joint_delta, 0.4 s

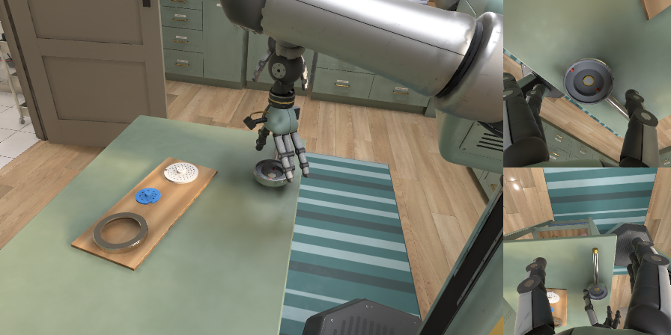R joints 128 43 -133 107 -68 21 -43, 516 -290 976, -1 0 -100, -98 -19 1, 126, tips 0 -75 145, 23 74 147, 0 74 147, -23 74 147. L joints 102 4 -111 102 -69 7 -32, 439 -29 872, 0 2 -100, 77 -63 -1, 126, tips 0 72 146, 23 -102 130, 0 -74 147, -23 -102 129. Torso joints 702. Base. Camera 243 717 1364, 27 -78 -56, -93 -36 6

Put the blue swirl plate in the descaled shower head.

Ri500500500 L501505499496499503496487t500491499i500499499m500508500r500500500 B500500500
